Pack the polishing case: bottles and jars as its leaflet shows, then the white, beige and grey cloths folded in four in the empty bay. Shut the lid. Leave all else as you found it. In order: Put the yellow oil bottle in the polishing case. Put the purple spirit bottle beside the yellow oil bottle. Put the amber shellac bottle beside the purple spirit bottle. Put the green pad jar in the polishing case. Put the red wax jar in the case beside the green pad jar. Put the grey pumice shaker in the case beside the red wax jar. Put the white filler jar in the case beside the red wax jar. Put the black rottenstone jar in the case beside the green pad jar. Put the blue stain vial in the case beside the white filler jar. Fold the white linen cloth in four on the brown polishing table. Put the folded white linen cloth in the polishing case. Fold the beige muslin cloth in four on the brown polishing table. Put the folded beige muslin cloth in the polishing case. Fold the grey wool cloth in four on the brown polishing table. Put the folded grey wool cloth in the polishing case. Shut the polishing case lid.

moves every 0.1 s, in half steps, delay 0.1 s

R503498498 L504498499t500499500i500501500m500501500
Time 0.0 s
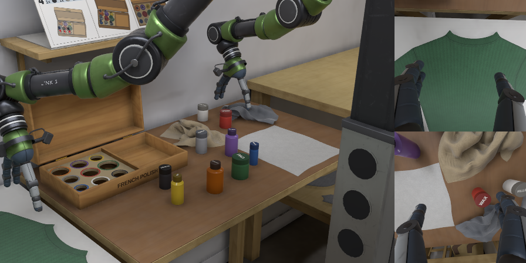C523 R536649666500600500436500576126t500425646i512574647m488574647e577563617 L406649505500600500564500424126t500575645i512426647m488426647e477569505

L514496505501508502500t500497501i500502501m500502501
L529492513502522506500t500491503i500507502m500507502
L544488523504534509500t500498501i500502501m500502501
L554486527505540511500t500488504i500509503m500509503
L557486528507542513500t500500498i500501499m500501499
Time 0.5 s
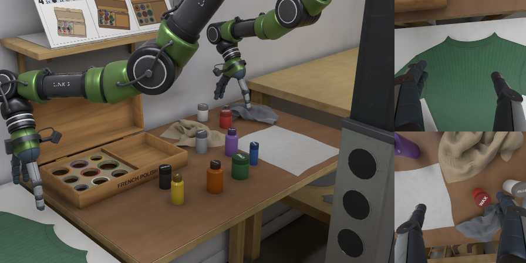C523 R536649666500600500436500576126t500425646i512574647m488574647e577563617 L410648507497600502554503416123t500570647i512430648m488430648e484574505

R504498499 L556488526507544513500
L554488527507544513500t500503497i500499498m500499498
L553488526505544511500t500499499i500501499m500501499
L554488527505542511500t500496499i500503499m500503499
L553488526505542511500i500503499m500503499
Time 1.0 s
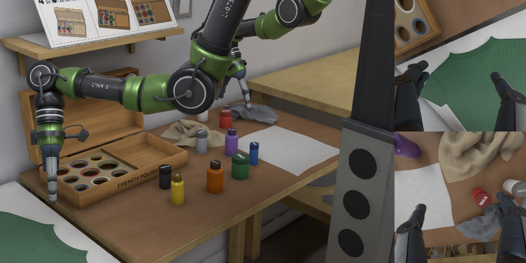C523 R536649666500600500436500576126t500425646i512574647m488574647e577562617 L421646513490599508525511404116t500567646i512434647m488434647e504584503

L556488526505542511500t500496500i500504500m500504500
L555488525505542511500i500502500m500502500
L555490525505542511500t500489502i500508502m500508502
L553492526507544513500t500496500i500504500m500504500
L553494526507544513500t500497499i500504499m500504499
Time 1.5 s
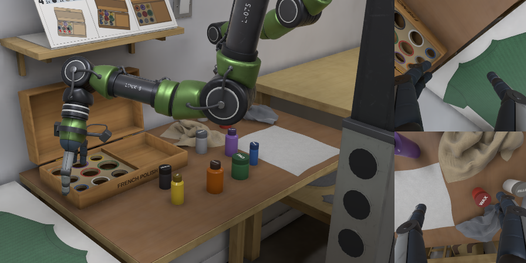C523 R536649666500600500436500576126t500425646i512574647m488574647e577562617 L432644519486598516493515401101t500558646i512440648m488440648e521589500

L554496527507544513500t500498499i500502499m500502499
L555496525505542511500t500496500i500504500m500504500
L555498525505542511500
L555498525504542509500t500488501i500510501m500510501
L556500526503544508500t500497500i500502500m500502500
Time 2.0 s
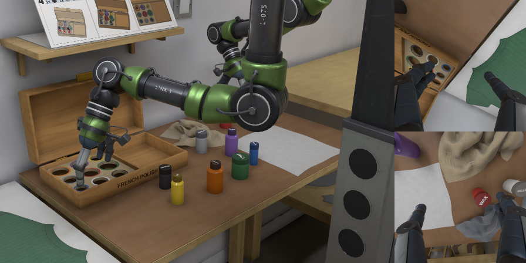C523 R536649666500600500436500576126t500425646i512574647m488574647e577562617 L443643525484596524462517409091t500554646i512446647m488446647e537590495

L558502525500544507500t500489500i500508500m500508500
L558504525499544506500t500501499i500499499m500499499
L558504525497544507500t500496500i500503500m500503500
L558506525499544506500t500503500i500501500m500501500
L559508524499544506500t500502500
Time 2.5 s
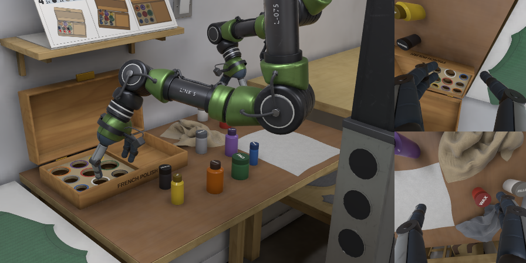C523 R536649666500600500436500576126t500425646i512574647m488574647e577562618 L454644531488595528434514426078t500546646i512451647m488451647e549589489

L559510524499544506500t500501500i500500499m500500499
L559510524497544507500t500498500i500501500m500501500
L559510524497544507500t500492499i500505500m500505500
L559512524497544507500t500497499i500503500m500503500
L558512522498544504500t500490499i500510500m500510500
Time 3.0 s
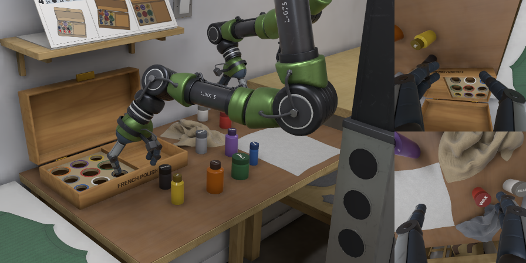C523 R536649666500600500436500576126t500425646i512574647m488574647e577562618 L467646536493595529414509450072t500543645i512455647m488455647e557586481

L556512523499544506500t500502500i500502500m500502500
L556512523499544506500t500501500i500501500m500501500
L558514522497544507500i500499500m500499500
L559512524497544507500t500499500i500501500m500501500
L559514524496544505500
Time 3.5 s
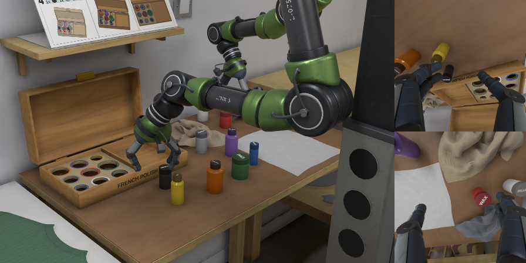C523 R536649666500600500436500576126t500425646i512574647m488574647e577562618 L479649541499596528402504480067t500542645i512458647m488458647e561583474

L558512525498544504500
L556512523498544504500t500497500i500502500m500502500
L554512520499542506500t500493500i500505500m500505500
L543508516499532506500t500497500i500502500m500502500
L526506508500520503500t500502500
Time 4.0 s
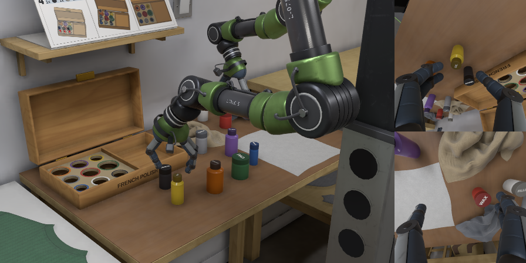C523 R536649666500600500436500576126t500425646i512574647m488574647e577562618 L490652546503597526401500511058t500537645i512462647m488462647e561581466

L512502503500508500500i500499500m500499500
hold
Lt500501500
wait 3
L500498497
hold
hold
L502498499
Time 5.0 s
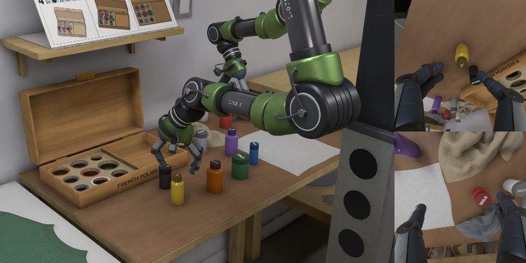C523 R536649666500600500436500576126t500425646i512574647m488574647e577562618 L493652547504597525401500517062t500540645i512461647m488461647e561581464

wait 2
L502502499t500499500i500501500m500501500
L500516497t500497500i500502500m500502500
L498534497t500493499i500505499m500505499
L498550497t500499500i500501500m500501500
L496558495t500494500i500505500m500505500
L498554497t500499500i500502500m500502500
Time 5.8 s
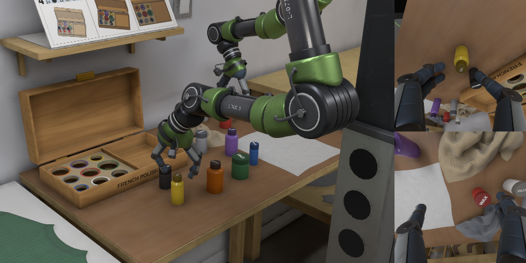C523 R536649666500600500436500576126t500425646i512574647m488574647e577562618 L492656547504597525401500517054t500536645i512464646m488464646e560581465

L498546497t500495500i500504500m500504500
L499530498t500501500i500499500m500499500
Li500499500m500499500
L500504497i500499500m500499500
Lt500496500i500504500m500504500
